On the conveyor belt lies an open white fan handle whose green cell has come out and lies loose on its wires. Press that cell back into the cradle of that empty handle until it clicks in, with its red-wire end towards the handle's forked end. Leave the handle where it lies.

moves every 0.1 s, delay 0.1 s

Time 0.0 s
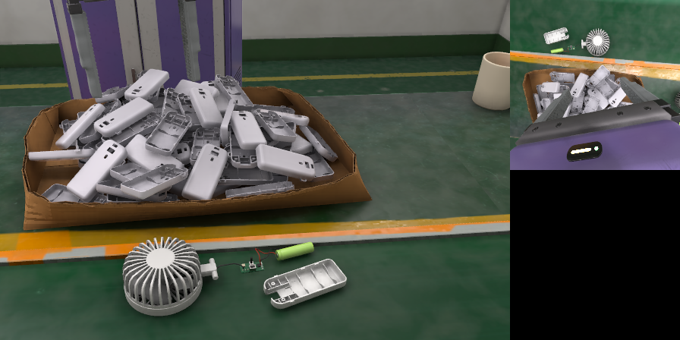C535 R468565393508598483409500459110e492532477

R499499500
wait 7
R503499499500498500497e501495503
R507501497500494500490e501490503
R514503493499490499500e501485503
R520504490498487499493e501481504
R523505489496485498500e501478508
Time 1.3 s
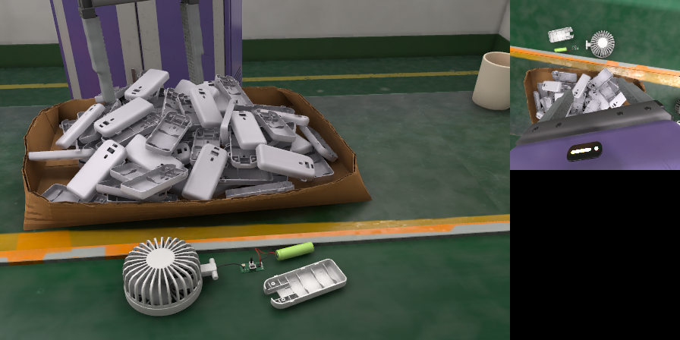C535 R473567390511598483414501449093e492525479

R524507488495484497492e500484504
R525508488495484497500e500497500
R525509487495484498493
R524511488495484499500
R525511488496484499492
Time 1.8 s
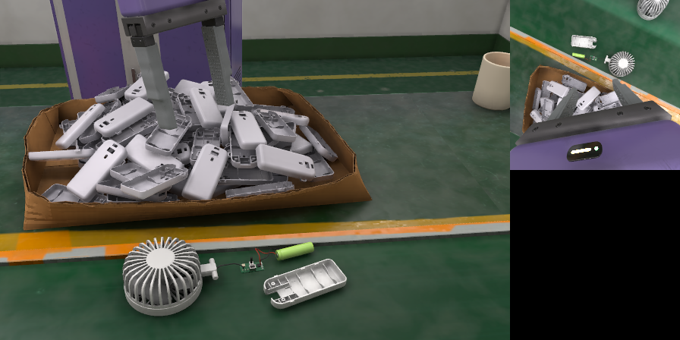C535 R486571384519596480431499427078e492523479

R524512488496484499500
R523514488496484500492
R523514489496483501500
R522515490496484502492
R520516490497484502500
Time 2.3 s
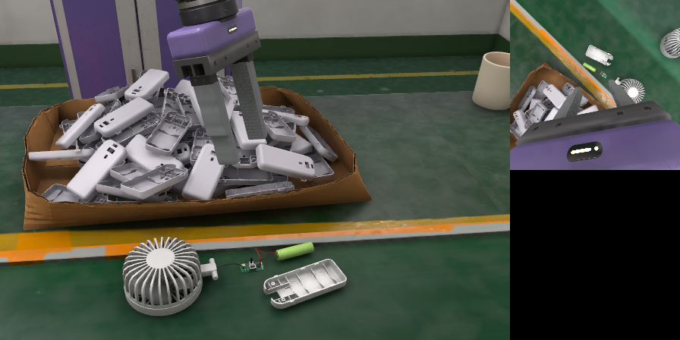C535 R500579378525595480458492410062e493530474

R519517491498484503493
R517517492498484504500
R515517493499484505492
R513517494500485506500
R510517495501485507500
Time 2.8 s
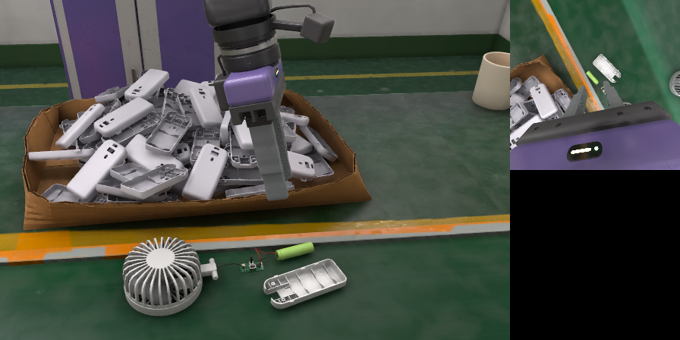C535 R511590373523596484489487402039e493537468

R508517496502486508500
R507517497502486508500
R504516498503486508500
R502515499504487508500
R501513500504488507500
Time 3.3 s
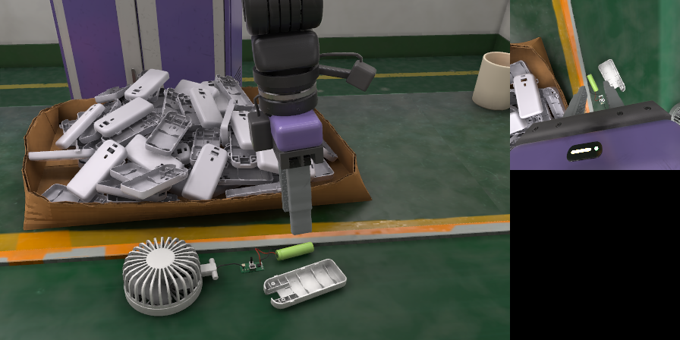C535 R516600370510599493518491402039e493541458

R500511501503490506500
R499507501503493504500
R499504500502496502500
hold
R499499501500500501500
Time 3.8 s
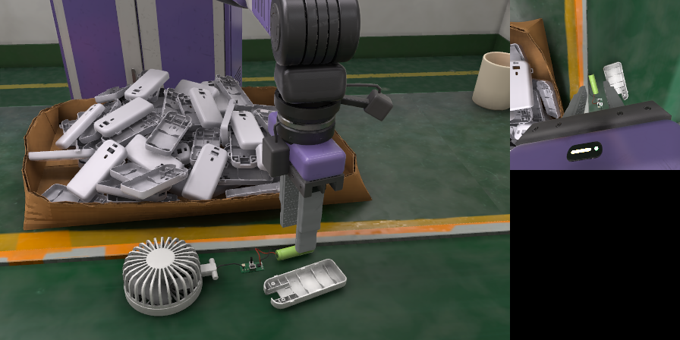C535 R516606370500600500535500406039e493543452

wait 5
R499498501
hold
R499498500
R499498500
hold
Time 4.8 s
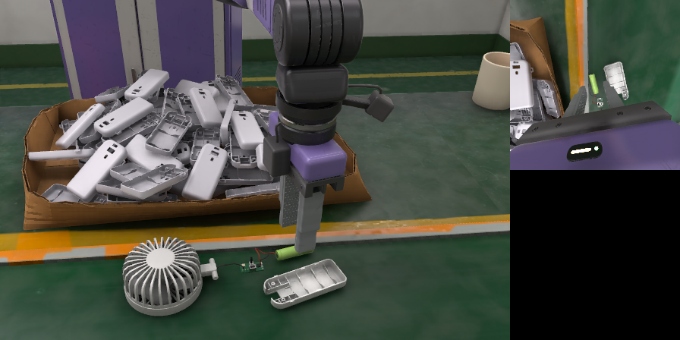C535 R516606371500600500535500406039e493543452

R499501501500500500480
R500505502
R500508502500501500500
R500510502
R499510501
R499507500
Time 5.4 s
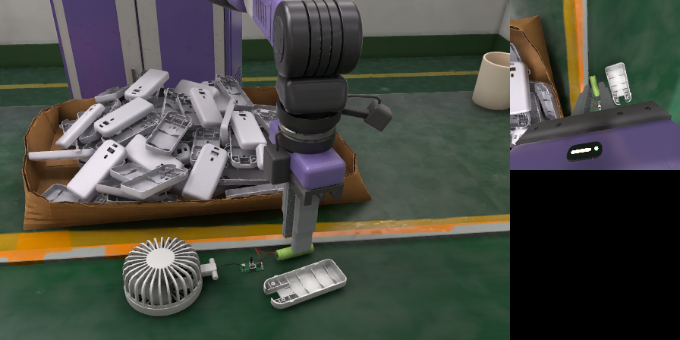C535 R516610371499600500534500406019e492545453

R500503499498500499500
R500501497496500498500
R500499496494500498500
R501498496492500497500
R501498496490500496500
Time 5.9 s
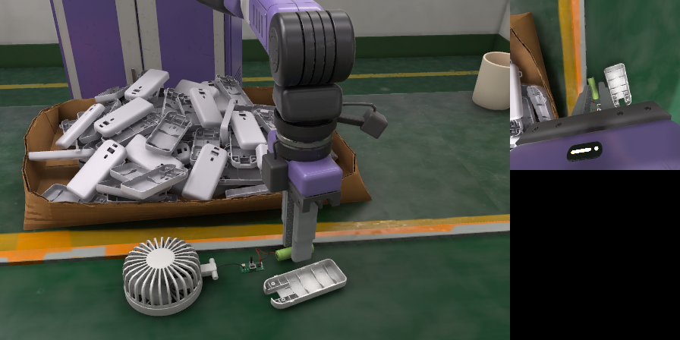C535 R517612370502600495534495406019e491547455

R501499496490500496500
R500499497491500497500
R500500498493500498500
hold
hold
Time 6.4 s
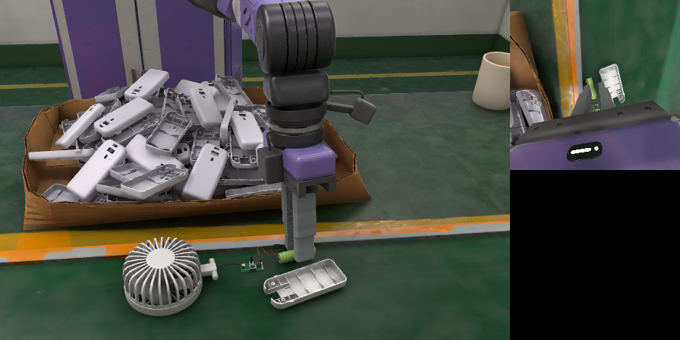C535 R517611368508597479533477408019e488552464

R499501500499500500500
hold
hold
R500501498502500501500
R501501496504500501500
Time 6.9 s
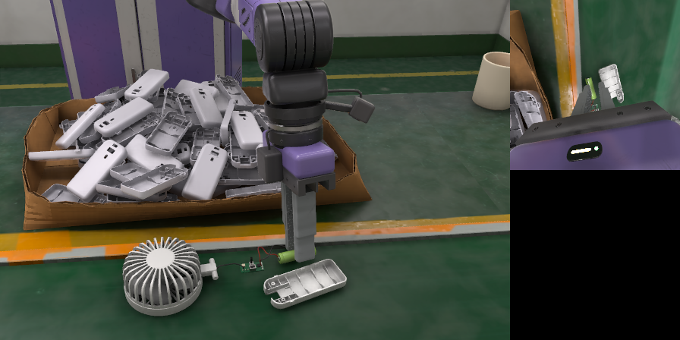C535 R517611368508597477533476409019e488553465

R501501494505501502500
R501500494506500502500
R500498497505500501500
R499496499503500501500
R498497503505500502500
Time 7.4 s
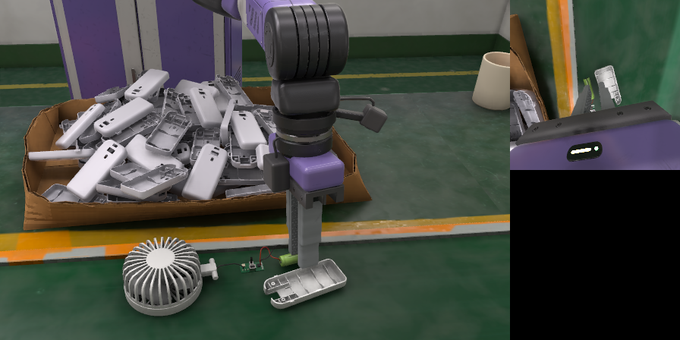C535 R518611366505599486533485407019e490549457

R497498507509500503500
R497499508509500503500
R497500506507500502500
R498503504
R499505502501500501500
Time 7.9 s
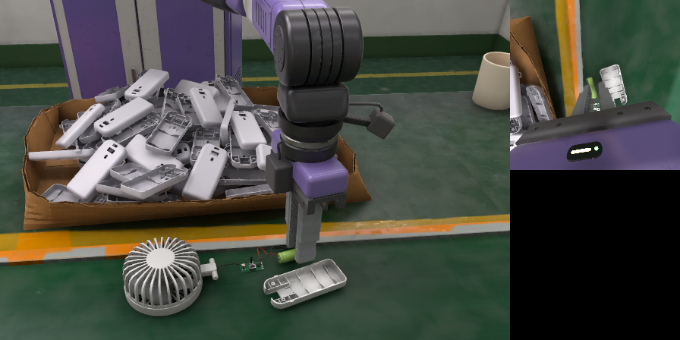C535 R517611368501600499534499406019e492545451

R499504501
R499503500
R499504500
hold
hold
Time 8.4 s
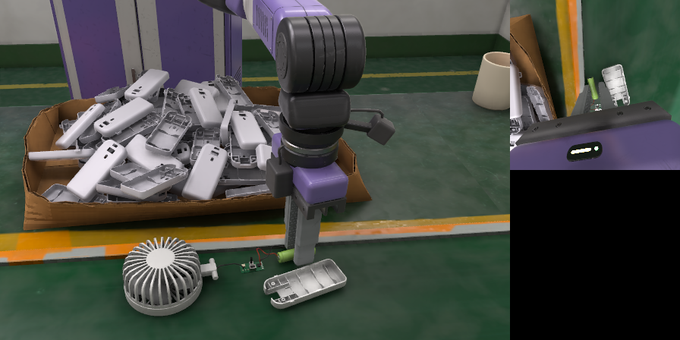C535 R517612369500600500534501406019e492545450

hold
hold
hold
hold
hold
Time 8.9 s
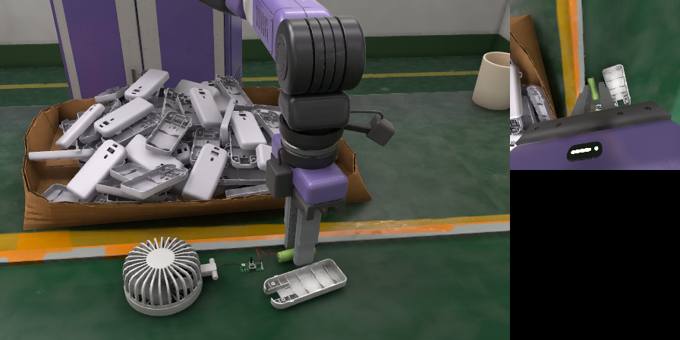C535 R517612369499600501534501406019e492545450

hold
hold
hold
hold
hold
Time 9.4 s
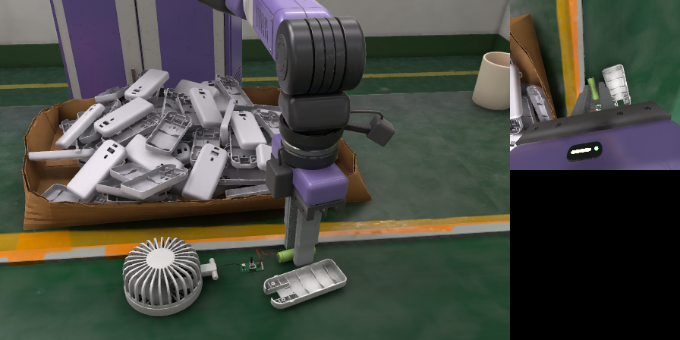C535 R517613369499600501534501406019e492545450

hold
hold
hold
hold
R499495501
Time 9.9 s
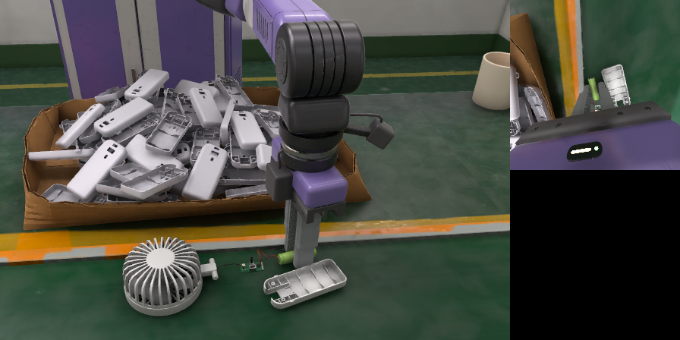C535 R517613369500600500534500406019e492546450

R499493501
R499493503
R498495504500500500497
R498497503
R498499502
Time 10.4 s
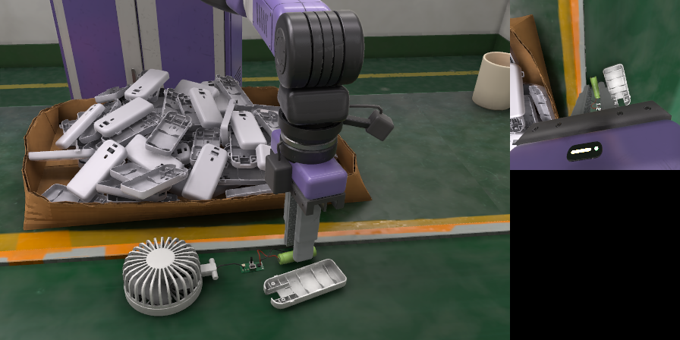C535 R517611370500600500534500406016e492545452

R499500502
R500501501
R500501499
R500501497
R500501496
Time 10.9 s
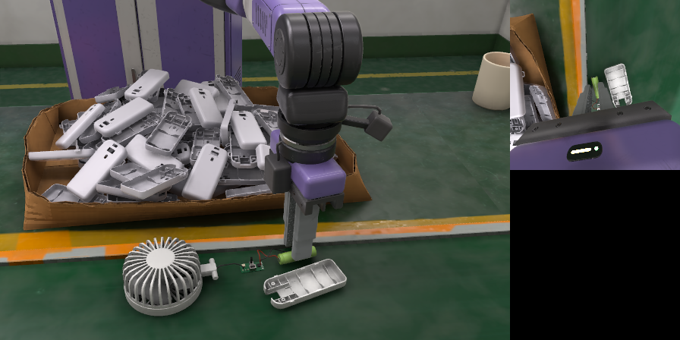C535 R517612370500600500534500406016e492545452

R500501497
R500501498
R500501499
hold
hold
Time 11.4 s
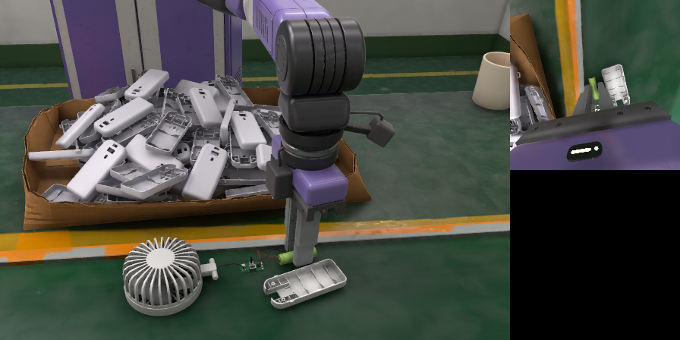C535 R517613369499600500534500406016e492545450

hold
R500499500
R500497500500500499496
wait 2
R499501501
R499503501
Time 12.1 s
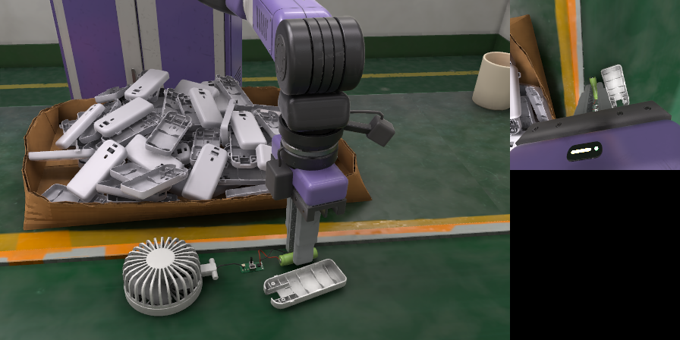C535 R517612369500600501534500406012e492545450

R499505500
R499507500
R499508500
R498506501
R499503501
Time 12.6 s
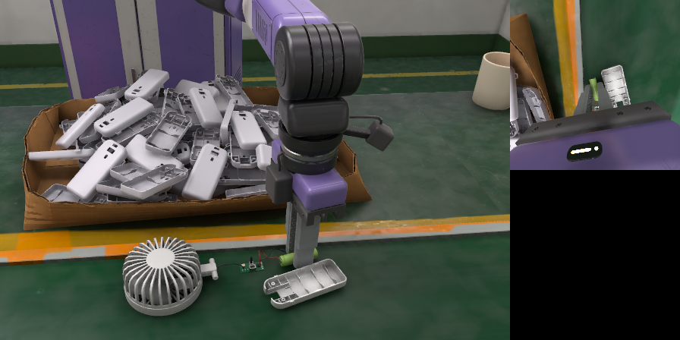C535 R517614369500600500534500406014e492546450

hold
R499502501
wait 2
R498500502
R498498503
R498498503
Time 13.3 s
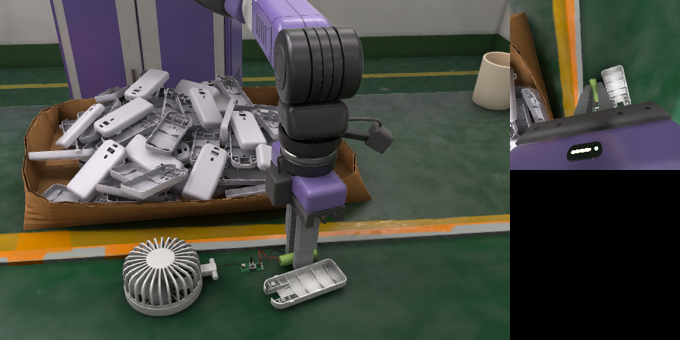C535 R517615369500600500534500406013e492546450

R498498502500500500503
hold
R500498500498500500500
R500497499492500498500
R501496498486500495500e492517529
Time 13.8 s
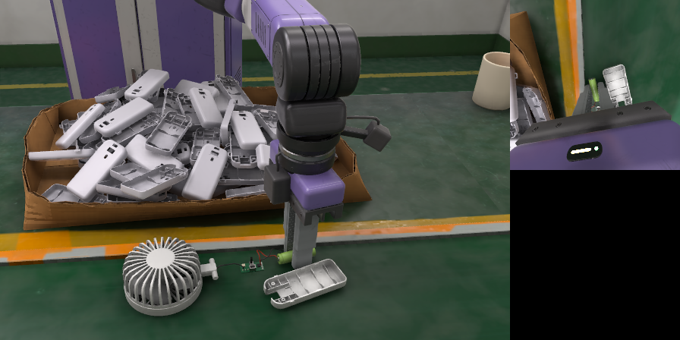C535 R517615369500600499534499406016e491547451

R501495498484500494500
R500495498484500494500
R500495498488500496500
R499496498493500498500
hold
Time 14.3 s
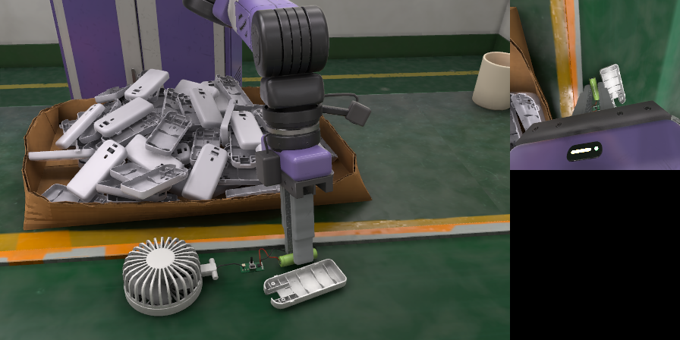C535 R517613368510596473532472410016e486556467

hold
hold
hold
hold
R500499500500500500496
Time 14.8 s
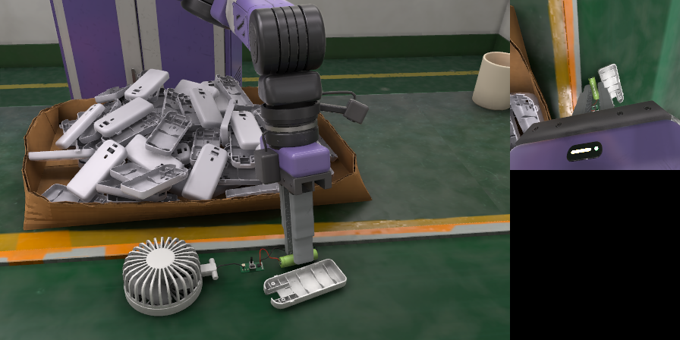C535 R517612368510595471532469410016e485557469

hold
hold
hold
hold
R499500501
R499501501
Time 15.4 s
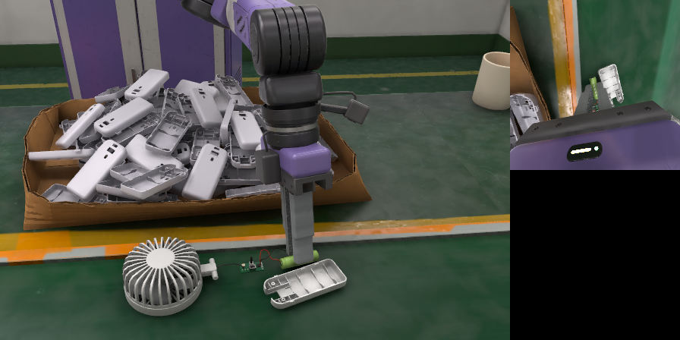C535 R517612368510595471532469410012e485556468

R499502501
R499504500
R499505500
R499506501
R499506501501500500500
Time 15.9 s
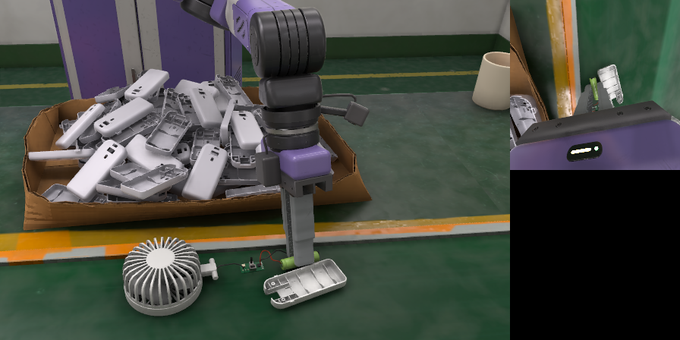C535 R518613367510595470532468411014e485557468

hold
R499506502
hold
hold
R499506502501500501493
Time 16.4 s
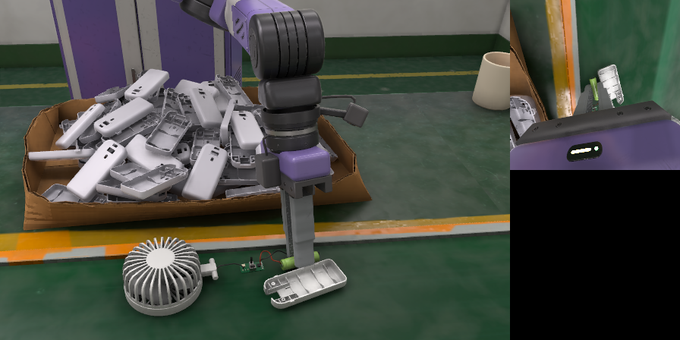C535 R518613367511595470532468411014e485557469

R499506502501500500493
R499506502502500500493
hold
R499504501
R499497501
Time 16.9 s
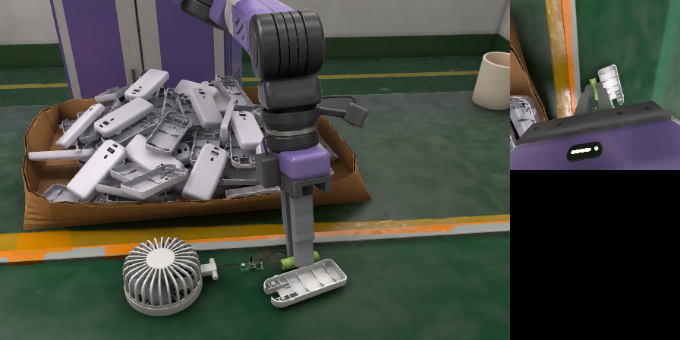C535 R518613367511595470532468411013e485558469

R499488500502500501500
R499480496505499502500
R499479492508497503500
R501485487512496504500
R503492484514496506500
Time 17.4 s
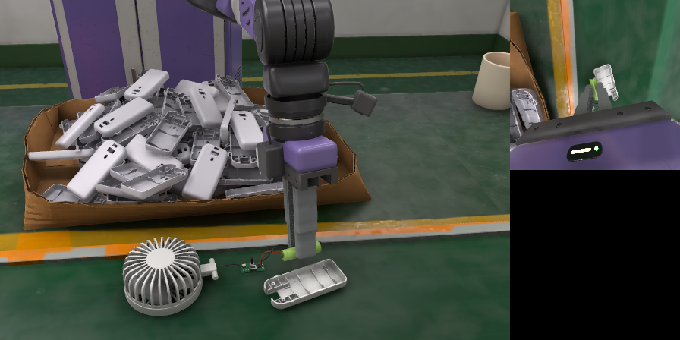C535 R518607365508597477534476409013e489551462

R505498485514496505500
R505502490512496504500
R504504495507497502500
R503504498
hold
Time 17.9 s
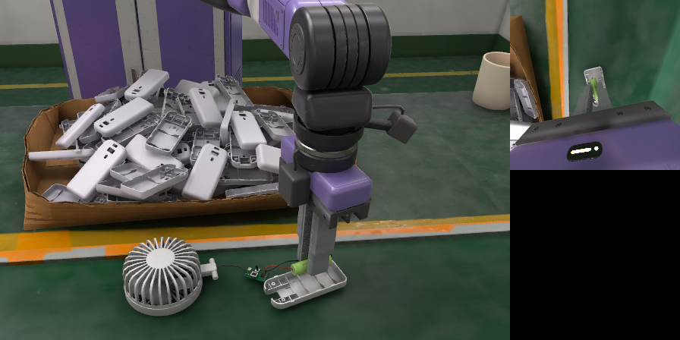C535 R520607359500600500542500409013e492542439

R500500500
hold
hold
hold
hold
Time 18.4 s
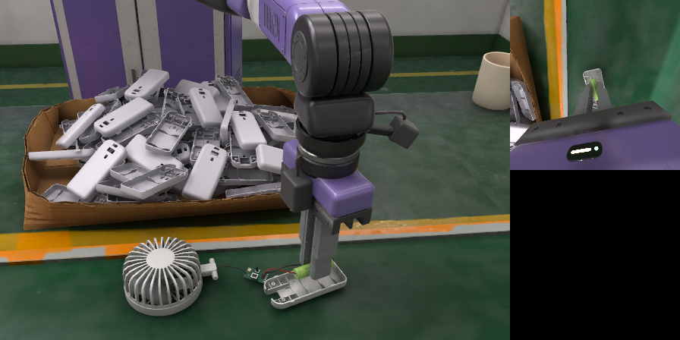C535 R521608359500600500542500409013e492542439

hold
hold
R500502500
R501505500
R500506500
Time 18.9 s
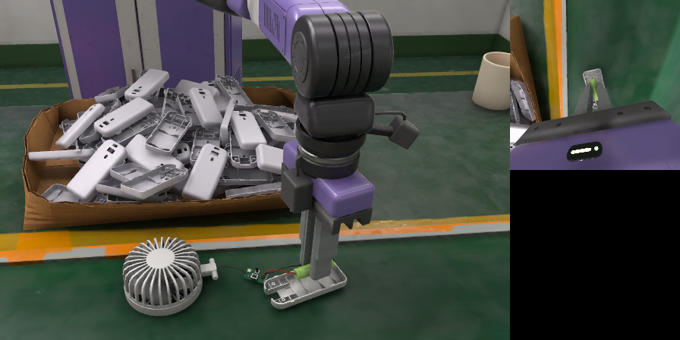C535 R521609359500600500542500409013e492542439

R500505500
R500503500
R500501500500500500510
R499500500500500500505
hold
